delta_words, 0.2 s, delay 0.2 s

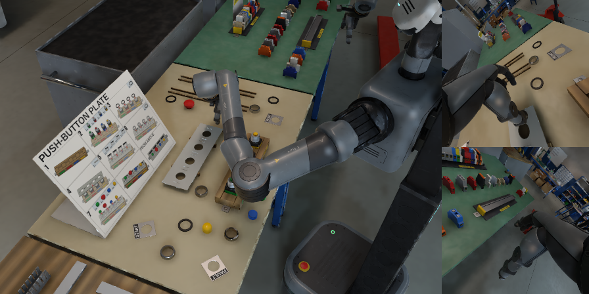R 509 839 1496, 0 100 0, 12 0 99, 96, tips 17 -13 122, 29 106 123, 6 107 125, -18 107 121. L -2 915 1087, 1 100 0, -25 0 -97, 40, tips 17 -5 122, 27 -79 111, 6 -44 75, -13 -41 67. Base. Camera 991, 0 71 71, 100 0 0

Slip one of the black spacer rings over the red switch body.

R right 0 L left 83 down 12 away 76 tipaway 1 ccw 26 close 10t500494491i500501498m500501500r500501500 B500500500
